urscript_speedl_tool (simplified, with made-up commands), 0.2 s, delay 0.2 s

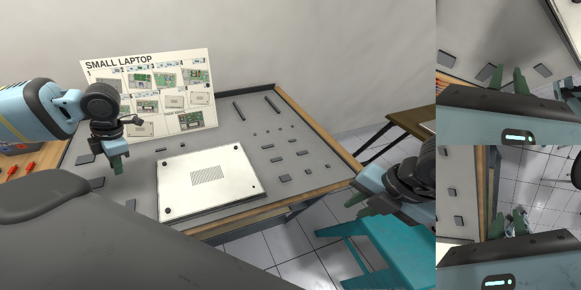R 344 391 124, 0 100 1, 62 0 -78, 20. L -309 398 246, -22 94 -25, 71 -2 -71, 23. Base. Head 21 50. Camera 476, 0 77 64, 100 0 0

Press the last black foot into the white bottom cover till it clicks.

right: speedl(in_tool([0.000, 0.000, 0.000, 0.00, 0.00, 0.00]), a=5)
right: rq_move(209)
left: speedl(in_tool([-0.026, -0.236, -0.009, -0.01, 0.81, 0.28]), a=5)
left: rq_move(202)
set_base([0.000, 0.000, 0.00])
set_head([0.00, 0.00])
